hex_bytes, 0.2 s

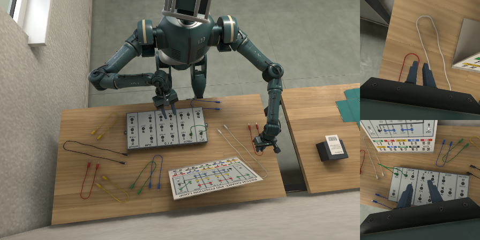R -13 969 380, 21 87 -45, -90 -1 -44, 38. L 510 1170 248, 5 96 -29, -99 1 -17, 14. Base. Camera 1243, 4 94 34, 100 -4 0

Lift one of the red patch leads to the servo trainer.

800800800800800800A697DF800923800800800DED800800800
